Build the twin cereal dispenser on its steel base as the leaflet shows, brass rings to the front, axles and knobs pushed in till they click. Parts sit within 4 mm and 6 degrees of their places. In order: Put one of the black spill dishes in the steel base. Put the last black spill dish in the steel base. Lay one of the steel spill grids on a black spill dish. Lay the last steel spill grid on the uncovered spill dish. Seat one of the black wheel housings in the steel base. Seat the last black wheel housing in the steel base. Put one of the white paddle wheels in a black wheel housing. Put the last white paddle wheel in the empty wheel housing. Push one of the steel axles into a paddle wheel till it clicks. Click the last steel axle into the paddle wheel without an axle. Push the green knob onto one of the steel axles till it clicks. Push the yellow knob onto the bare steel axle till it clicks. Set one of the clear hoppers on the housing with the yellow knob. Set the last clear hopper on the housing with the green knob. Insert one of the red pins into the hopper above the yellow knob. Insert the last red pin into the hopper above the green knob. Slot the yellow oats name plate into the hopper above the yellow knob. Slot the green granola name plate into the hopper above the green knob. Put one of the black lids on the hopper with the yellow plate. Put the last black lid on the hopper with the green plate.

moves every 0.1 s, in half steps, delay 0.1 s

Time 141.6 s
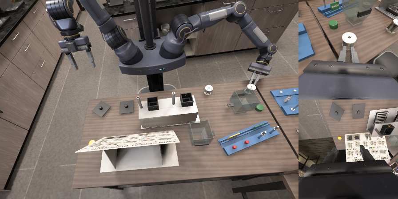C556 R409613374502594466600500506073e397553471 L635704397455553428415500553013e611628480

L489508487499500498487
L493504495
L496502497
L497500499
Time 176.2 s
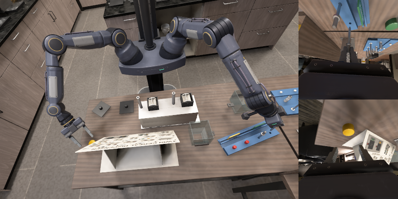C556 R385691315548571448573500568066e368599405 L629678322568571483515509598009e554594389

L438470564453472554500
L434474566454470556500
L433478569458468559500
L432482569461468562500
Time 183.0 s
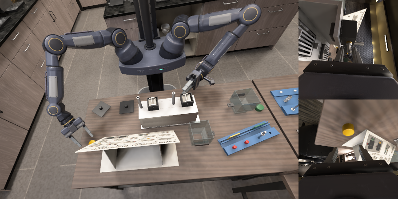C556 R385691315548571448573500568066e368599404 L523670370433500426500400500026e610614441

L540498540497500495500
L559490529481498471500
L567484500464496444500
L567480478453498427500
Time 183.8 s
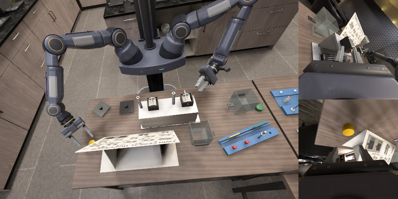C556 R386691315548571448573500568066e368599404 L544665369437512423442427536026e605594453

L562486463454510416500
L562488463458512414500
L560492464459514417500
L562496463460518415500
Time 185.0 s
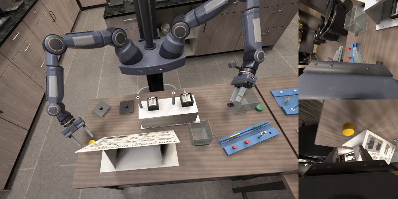C556 R386691315548571448573500568066e368599404 L582664345455547424495584555032e599585447

L565514464474542419500
L563518465477544422500
L563520465478546424500
L565522464478550424500
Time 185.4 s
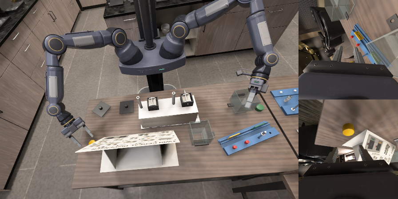C556 R386691315548571448573500568066e368599404 L595668337462557427555577531035e600589441

L565522465481550425500
L564524466483552426500
L560524468483552430500
L552522474487546442500
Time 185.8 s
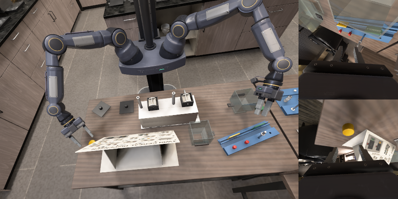C556 R386691315548571448573500568066e368599404 L610674328470567432594531489035e602599432

L538514481491534455500
L526508489494522470500
L514504493496514482500
hold
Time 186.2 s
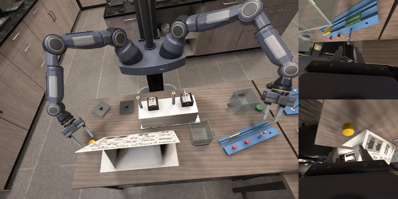C556 R386691315548571448573500568066e368599404 L617677324474571434594502466035e602604428

hold
hold
L492514488500500496500
L485528474498498492500
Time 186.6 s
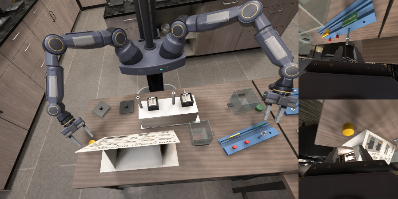C556 R386691315548571448573500568066e368599404 L618677324475571434593500464035e602604428

L480538463497498490500
L481536465498498492500
L484534468
L488528475499500498500
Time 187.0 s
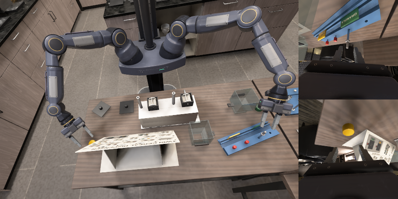C556 R386691315548571448573500568066e368599404 L614685316480572433594494465035e600609420

L491520482
L495514489500500500465
L496506493
hold
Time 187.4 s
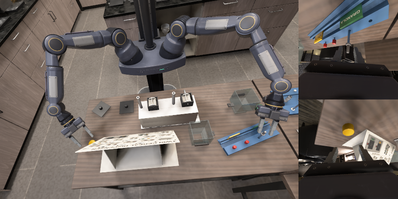C556 R386691315548571448573500568066e368599404 L613689313480572433593494465035e599612418

hold
hold
hold
hold
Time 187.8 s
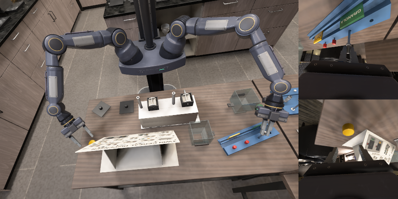C556 R386691315548571448573500568066e368599404 L612690312480572433593494465009e599613417

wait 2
L499482503
L496466502
L496454502
L493454504499502498500
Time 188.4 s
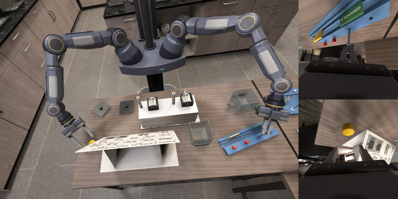C556 R386691315548571448573500568066e368599404 L612687312480572433593494465008e599610418

L481452512499506489500
L461448521499514476500
L437446535499524462500
L417448545500532451500
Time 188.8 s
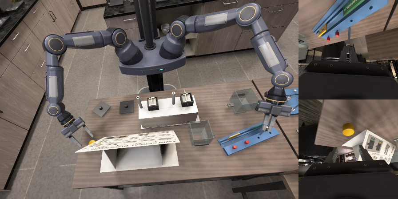C556 R386691315548571448573500568066e368599404 L608677314483573434591486461008e597600421

L407450550502536445500
L400448551504540445500
L401454553508538449500
L398456555509538451500
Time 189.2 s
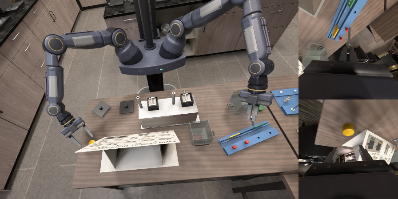C556 R385691315548571448573500568066e368599404 L590667323495578437567456440008e585577425

L396458556509538451500
L398460555511538454500
L393460555514540455500
L397466553515538457500
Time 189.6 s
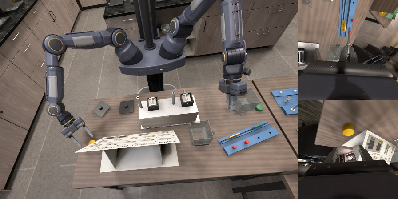C556 R385691315548571448573500568066e368599404 L566657336507582443526443422008e559557430

L392470558514540460500
L396474560514540464500
L397480567513540467500
L395486572512540470500
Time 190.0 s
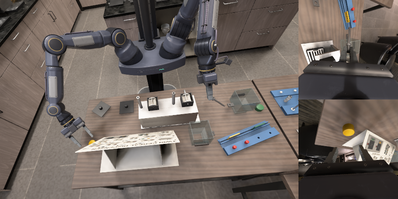C556 R385691315548571448573499568066e368599404 L546651346514584447491448415008e550552436

L395494576509542473500
L398500582509542478500
L399506585506542481500
L404512585503542483500
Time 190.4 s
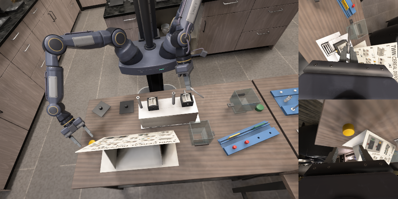C556 R385691315548571448573499568066e368599404 L522650364515584448453460421008e546549444

L405522583500546482500
L404530576499550480500
L404540563497552475500
L405546551492554470500
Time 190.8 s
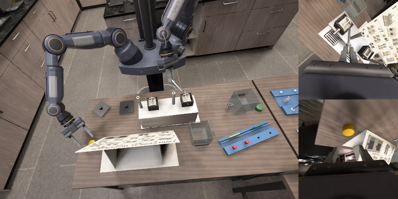C556 R385691315548571448573500568066e368599404 L505654378510583444428467439008e542548443

L409554536487558464500
L418556523486556462500
L436550511488546466500
L455538504489534474500
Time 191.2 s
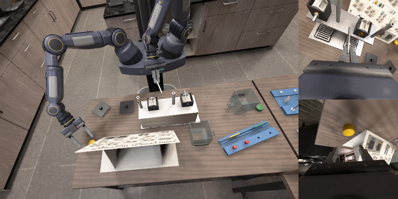C556 R385691315548571448573499568066e368599404 L486665386506576435404486475008e518551432

L473526500491522482500
L485516501495512489500
L496506500497506495500
hold
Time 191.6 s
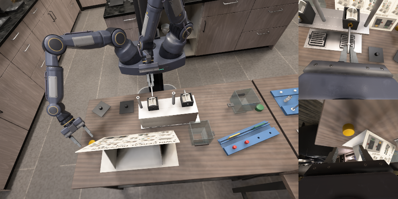C556 R385691315548571448573500568066e368599404 L478671386505571430400500493008e503556428

hold
hold
hold
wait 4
L505500487
